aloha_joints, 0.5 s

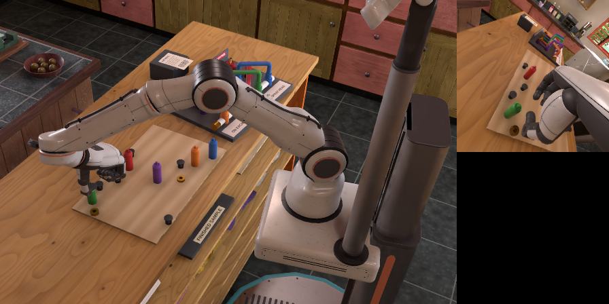R joints -19 47 73 -63 104 104, 664 71 87, -1 -4 -100, -31 -95 4, 19, tips 24 38 154, 24 95 157, 9 62 105, -14 57 94, -30 56 84. Torso joints 575. Base. Camera 84 1125 1234, 15 -74 -65, -97 -23 5
[-0.328, 0.823, 1.276, -1.102, 1.816, 1.814, 0.14, 0.024, 0.038, 0.154, 0.024, 0.095, 0.157, 0.009, 0.062, 0.105, -0.014, 0.057, 0.094, -0.030, 0.056, 0.084, 0.575, 0.000, 0.000, 0.000]

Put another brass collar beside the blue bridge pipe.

[-0.378, 0.994, 1.129, -1.059, 1.827, 1.875, 0.14, 0.024, 0.038, 0.155, 0.023, 0.095, 0.157, 0.009, 0.062, 0.105, -0.014, 0.058, 0.093, -0.030, 0.056, 0.084, 0.575, 0.000, 0.000, 0.000]
